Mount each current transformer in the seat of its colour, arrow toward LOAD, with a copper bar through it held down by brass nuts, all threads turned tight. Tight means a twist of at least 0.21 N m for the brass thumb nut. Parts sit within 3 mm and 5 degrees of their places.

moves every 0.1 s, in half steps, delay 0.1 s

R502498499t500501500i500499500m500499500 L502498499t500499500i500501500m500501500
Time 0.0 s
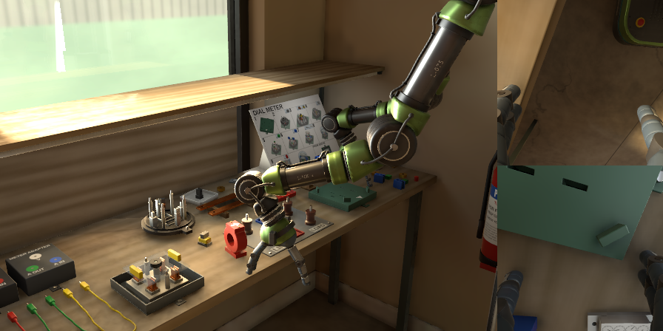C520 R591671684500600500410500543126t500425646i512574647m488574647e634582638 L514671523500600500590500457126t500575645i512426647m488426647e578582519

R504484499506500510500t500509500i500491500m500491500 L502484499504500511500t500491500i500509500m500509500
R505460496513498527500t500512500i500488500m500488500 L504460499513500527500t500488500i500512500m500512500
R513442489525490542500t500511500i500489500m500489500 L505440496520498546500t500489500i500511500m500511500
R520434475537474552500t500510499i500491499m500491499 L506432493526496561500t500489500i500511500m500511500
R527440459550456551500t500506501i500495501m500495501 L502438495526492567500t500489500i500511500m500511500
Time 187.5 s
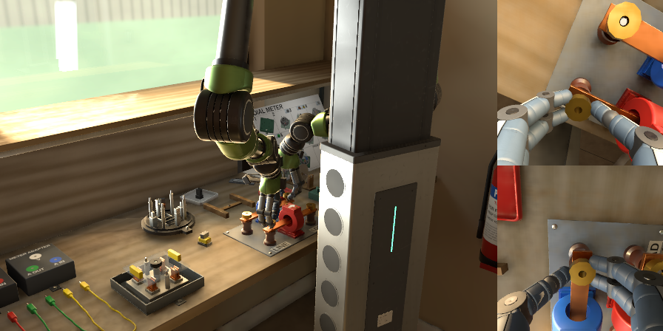C520 R527658621504600497579495439018t500483645i512518646m488518646e610570575 L512658572498600496543505590020t500519645i512483646m488482646e485560486

hold
hold
R503502501500516500500 L503502501498516501500
R503502501500534500500i500487495 L502502499498532501500
R504502500499558498500 L502504499498556501500
R505502502500576500500 L504504499500576500500
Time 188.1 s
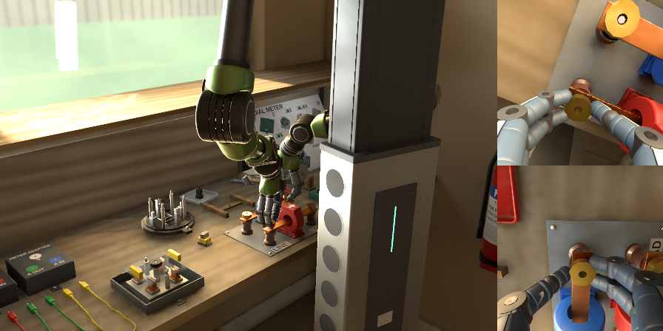C520 R527658621504600496576495435018t500483645i512518646m488518646e610570576 L512658572497600495548505587020t500519645i512482646m488482646e487560486

R505502502500590500500 L504502499500592500500
R505502502502608499500 L506502498499610498500
R507502502502626499500 L506502498499626498500
R507502502502638499500 L505502496499638498500t500483493i500512496m500515494
R507502502502644499500 L503502497499644496500
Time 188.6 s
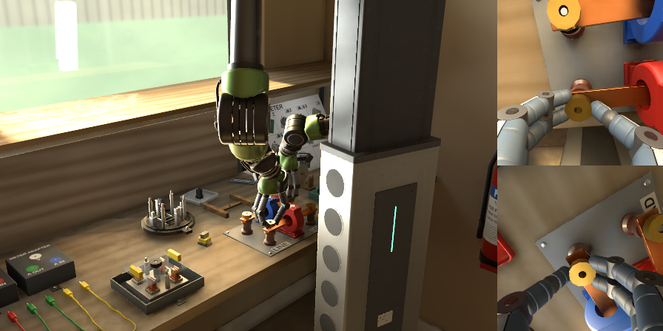C520 R528658622501600494525494403018t500482645i512518646m488518646e607571579 L512658572494600498589506544020t500519645i512483646m488482646e496562489

R506502500501646497500 L502502495499646496500
R506502500501646497500 L500502496497646499500
R506502498501646497500 L500502496497646499500
R506502498501646497500 L499502496497646499500
R506500498499648498500 L499502496496646500500
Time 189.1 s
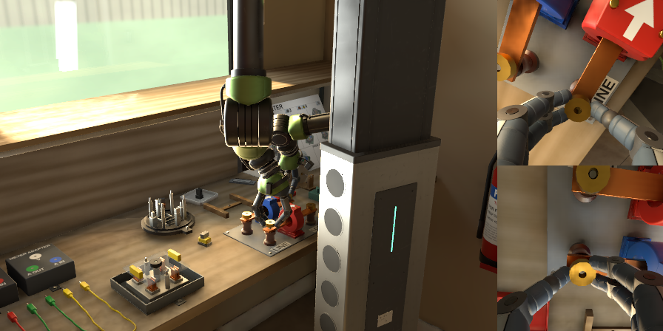C520 R528658622495600496435494424018t500483645i512518646m488518646e596572583 L512658572495600504587506452020t500519645i512482646m488481646e497567500

R505500496499648498500 L499502496496646501500
R505502496499646498500 L497500497498646501500
R503502497499646498500 L497500499498646501500
R503500497497646499500 L496500500498646501500
R501500497497646499500 L496500501499646503500
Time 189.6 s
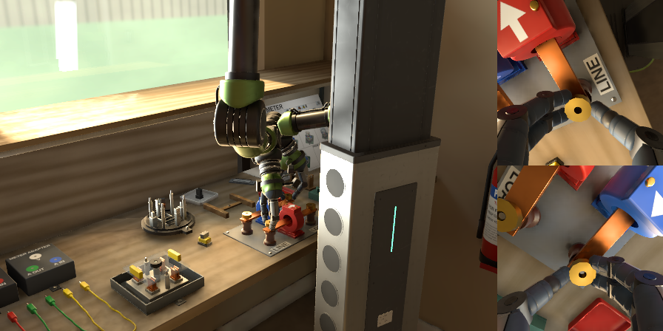C520 R528658621494600502401494512018t500483645i512518646m488518646e587572587 L512658571500600506509506401020t500519645i512482646m488482646e493569508

R501500497497646499500 L496500501499646503500
R501500497497646499500 L496500501499646503500
R499502498498646501500 L497500503499646503500
R499500498498648501500 L498500505499646503500
R500500500498648501500 L500500504501648502500
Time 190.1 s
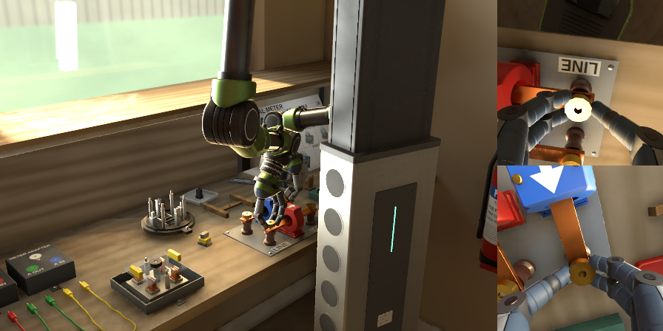C520 R528658620497600506453494588018t500483645i512518646m488518646e588572588 L511658571505600503423506436020t500519645i512482646m488482646e487569509

R500500500498648501500 L500500504501648502500
R498500501498646501500 L500500506501648502500
R499500503500646500500 L502500506501648502500
R501500502501648502500 L502500506501646502500
R501500504501648502500 L504500505502646499500
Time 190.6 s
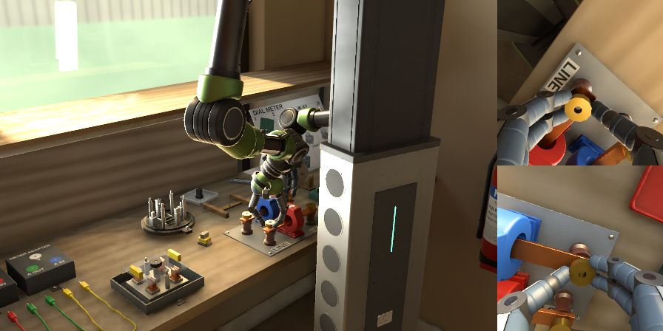C520 R527658620504600505547494588018t500482645i512518646m488518646e597572582 L511658572505600498404506528020t500519645i512482646m488482646e479566505

R501500504501648504500 L504500505502646499500
R501500504501644504500 L506500504502644499500
R503500503501628504500 L505500502502630499500
R503500503501610504500 L505500502502612499500
R503500503501596502500 L504500500502596499500
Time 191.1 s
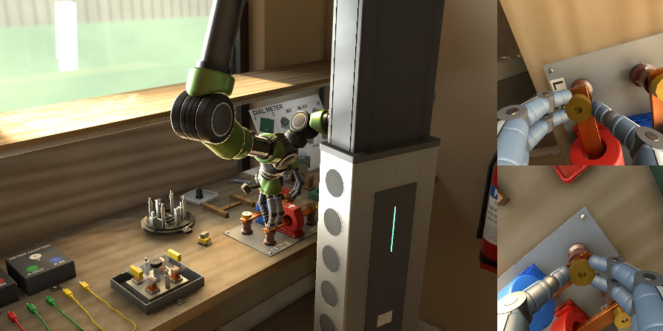C520 R527658621507600501599493512018t500482645i512518646m488518646e606571575 L511658572502600493468507594020t500519645i512482646m488482646e475562495

R503500503501574502500t500517493i500488497 L505500502504572499500
L504500500504546500500
hold
L503500501
hold
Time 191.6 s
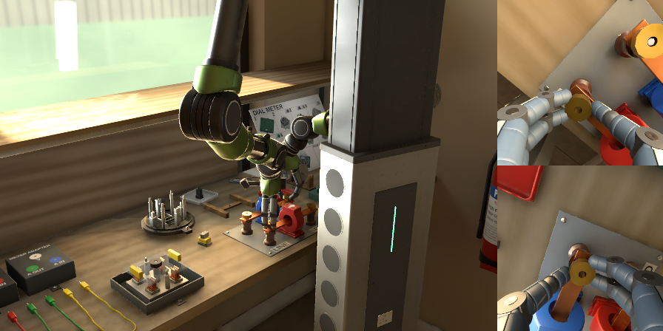C520 R527658621505600498594494467018t500482645i512518646m488518646e609570575 L512658572499600495513505599020t500519645i512482646m488482646e479560489

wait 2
Rm500487495 Lt500484494m500514495
Rt500508497i500494498m500493498 Lt500492497i500506498m500507498
R504502500500496500500t500499500i500501500m500500501 L503500501499494498500t500501500i500500501m500500501
R504502499500476500500t500498500i500502500m500501500 L502500499499476498500t500502500i500498500m500499500
R504502499500452500500t500498500i500503500m500503500 L502500499500450500500t500503500i500497500m500497500
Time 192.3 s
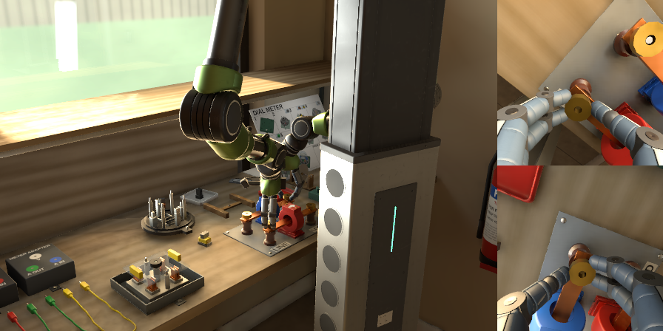C520 R527658621505600498594494466020t500481645i512519646m488519646e610570575 L512658572499600495514505599022t500520645i512481647m488481646e479560489

R504502499500422500500t500497500i500504500m500504500 L500500500500422500500t500503500i500496499m500496499
R501500497500400500500t500494500i500505500m500507500 L498500501501400502500t500504500i500495500m500495500
R500500496500382500500t500494499m500504500 L497500503503382501500t500504500
R499498496499366503500t500495499 L499498503503366501500i500497500
R499498496499356503500t500498500 L499498503503356501500t500501500
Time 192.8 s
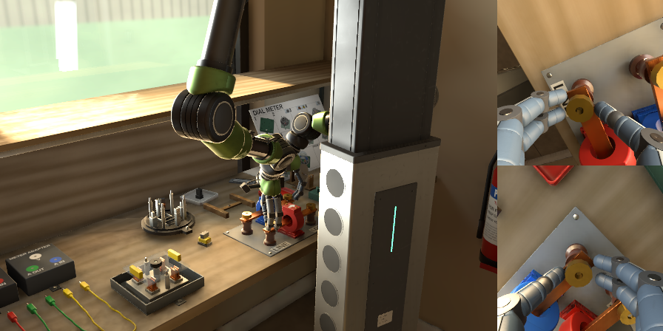C520 R528659621507600501599493514033t500474646i512524646m488525646e606571575 L511659572502600494466507594032t500525645i512476647m488476646e474562495

R499498498499350503500t500501500i500501500 L500498500501350502500
R501498497498348501500 L499498498501348502500
R502498499497348499500 L501498497499346503500
R504498499497346499500 L500498496499346503500
R504498499497346499500 L500498496498346501500
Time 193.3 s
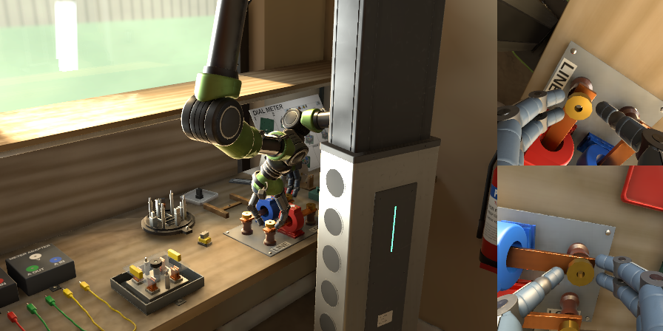C520 R528659621502600506542493590035t500473645i512525647m488525646e597572582 L511659572506600499403506522034t500526645i512475646m488475646e479566505

R504498499497346499500 L500500494498348501500
R504498499497348499500 L502500495498348501500
R504498499499348496500 L503500497498348501500
R504498500499348496500 L503498497498348501500
R503498501499348498500 L503498497498348501500
